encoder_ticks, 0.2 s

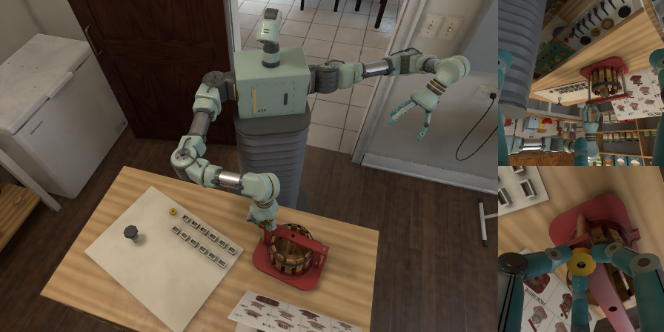R joints 88 21 -82 87 -134 121 111, 537 -79 222, 0 0 -100, -5 100 0, 24, tips 0 -20 146, 17 10 146, -18 9 146. L joints 110 107 -77 109 -98 128 22, 257 467 363, 22 -54 -82, 65 71 -29, 142, tips 0 82 147, 71 -41 147, -71 -41 147. Torso joints 494. Base. Camera 1045 -133 1279, -58 1 -81, 8 100 -4
3054,2286,1121,3038,528,3426,3314,24,0,-20,146,17,10,146,-18,9,146,3294,3265,1171,3291,930,3508,2299,142,0,82,147,71,-41,147,-71,-41,147,494,0,0,2048

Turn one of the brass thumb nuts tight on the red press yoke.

3013,2276,1192,3035,433,3513,3705,10,0,-18,145,13,8,144,-15,7,144,3293,3263,1174,3289,929,3512,2297,142,0,82,147,71,-41,147,-71,-41,147,492,0,0,2048
